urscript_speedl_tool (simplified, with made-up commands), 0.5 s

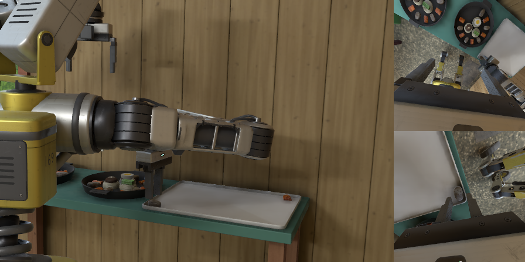R -104 375 1293, -1 100 0, -45 0 -89, 34. L -290 50 1369, 0 100 0, 100 0 -7, 110. Base. Camera 422, 1 16 99, 100 -3 0

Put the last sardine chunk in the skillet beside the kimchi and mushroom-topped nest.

right: speedl(in_tool([0.000, 0.000, 0.027, 0.00, 0.02, -0.06]), a=5)
right: rq_move(183)
left: speedl(in_tool([0.000, 0.000, 0.000, 0.00, 0.00, 0.00]), a=5)
left: rq_move(0)
set_base([0.000, 0.000, 0.000])
